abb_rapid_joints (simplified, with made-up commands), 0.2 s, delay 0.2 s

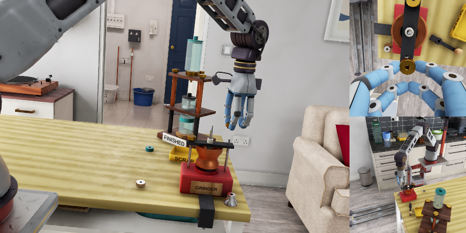R joints 51 43 76 0 60 -59, 648 -519 211, 0 -1 -100, 99 14 0, 19, tips 19 -17 147, 18 17 147, -18 6 143, -18 -6 143. Torso joints 507. Base. Camera -230 -342 454, 96 0 -26, 3 -100 10
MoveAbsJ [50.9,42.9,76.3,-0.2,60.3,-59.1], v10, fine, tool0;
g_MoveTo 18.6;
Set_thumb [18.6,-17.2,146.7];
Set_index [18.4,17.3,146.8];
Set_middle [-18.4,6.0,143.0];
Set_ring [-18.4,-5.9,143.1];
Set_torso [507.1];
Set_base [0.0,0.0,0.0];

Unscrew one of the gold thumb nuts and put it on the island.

MoveAbsJ [47.3,39.8,78.5,-0.3,61.1,-54.4], v150, fine, tool0;
g_MoveTo 3.6;
Set_thumb [18.6,-5.1,142.4];
Set_index [18.4,-1.7,139.7];
Set_middle [-18.4,-1.1,139.9];
Set_ring [-18.4,1.6,139.8];
